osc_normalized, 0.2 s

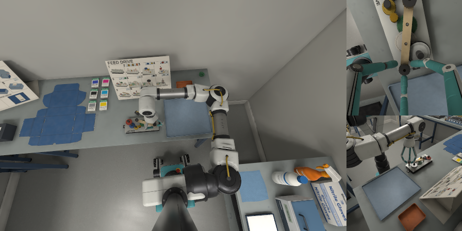R 405 81 880, 0 0 -100, 66 -75 0, 32, tips 0 -23 199, 19 11 199, -19 11 199. Base. Camera 108 -10 1788, 36 -4 -93, -12 -99 0

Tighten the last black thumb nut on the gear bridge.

[0.000, 0.000, 0.000, 0.000, 0.000, 0.701, 0.63, 0.000, 0.000, 0.000, 0.000, 0.000, 0.000, 0.000, 0.000, 0.000, 0.000, 0.000, 0.000]
